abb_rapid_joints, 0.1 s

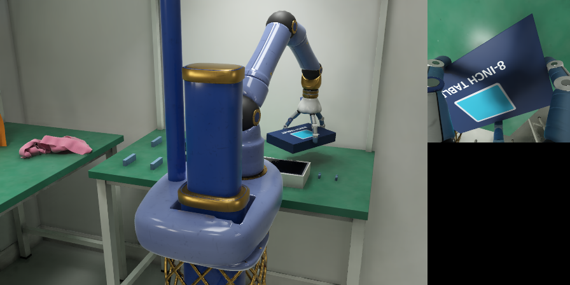R joints 13 42 -1 88 1 51 80, 568 -120 912, -1 0 -100, -7 -100 0, 142, tips 0 -92 140, 74 41 143, -80 45 140. Torso joints 554. Base. Camera -1147 -365 1463, 89 33 -32, 34 -94 -1
MoveAbsJ [12.7,41.8,-0.9,87.6,0.7,51.1,80.0], vmax, fine, tool0;
g_MoveTo 142.1;
Set_thumb [0.0,-91.6,140.0];
Set_index [74.3,41.3,142.9];
Set_middle [-79.8,45.4,139.7];
Set_torso [554.3];
Set_base [0.0,0.0,0.0];

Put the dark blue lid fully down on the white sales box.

MoveAbsJ [11.4,37.9,-3.1,94.5,2.8,49.3,87.1], vmax, fine, tool0;
Set_thumb [-1.0,-79.5,145.0];
Set_index [73.7,40.0,143.2];
Set_middle [-70.2,31.9,145.3];
Set_base [0.1,-0.2,0.0];
